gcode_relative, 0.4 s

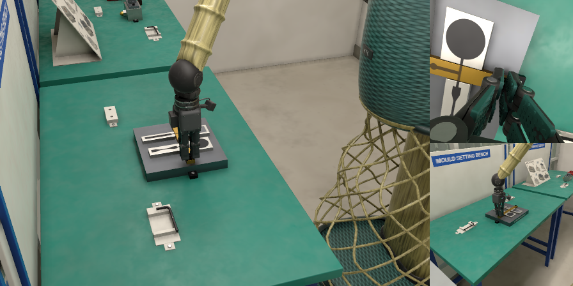R 741 115 63, -1 1 -100, -11 99 1, 6. Camera 873 1239 852, -15 -82 -56, -98 18 0

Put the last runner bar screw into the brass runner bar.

G91 G1 X0.0 Y-0.6 Z0.7 A-0.5 B-0.1 C-43.5 S0.0
